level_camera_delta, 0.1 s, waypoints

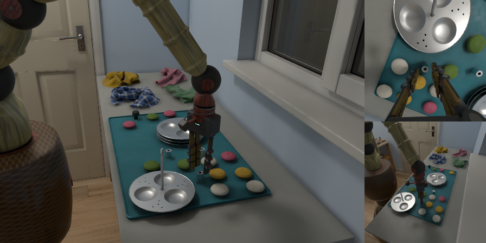R 71 552 843, 0 100 1, -73 -1 69, 36. Base. Camera 617, 1 43 90, 100 -3 0

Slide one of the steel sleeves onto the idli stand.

R500520500499500499500 B501500500
